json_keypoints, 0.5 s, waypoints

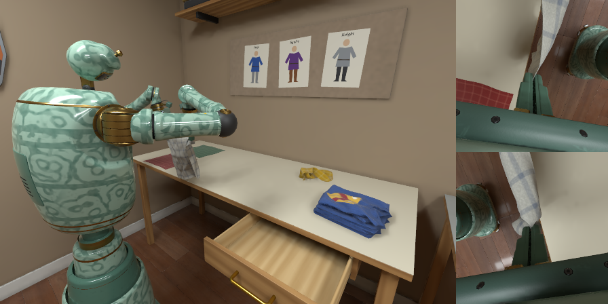R 446 -82 1084, 17 20 -96, 99 -5 16, 1. L 453 137 1086, 16 -22 -96, -99 -4 -16, 2. Base. Camera -211 -888 1320, 72 63 -29, 66 -75 -1
{"right": {"points": [425.9, -106.3, 1200.0, 435.9, -81.3, 1082.6, 456.7, -82.4, 1086.0]}, "left": {"points": [433.7, 162.9, 1201.1, 442.6, 136.4, 1083.9, 463.9, 137.2, 1087.4]}, "base": [0.0, 0.0, 0.000]}

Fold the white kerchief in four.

{"right": {"points": [433.1, -100.7, 1126.8, 436.3, -81.1, 1008.0, 456.4, -81.8, 1010.1]}, "left": {"points": [439.9, 157.2, 1128.3, 443.0, 136.9, 1009.6, 462.9, 137.3, 1011.8]}, "base": [-0.1, 0.0, 0.000]}
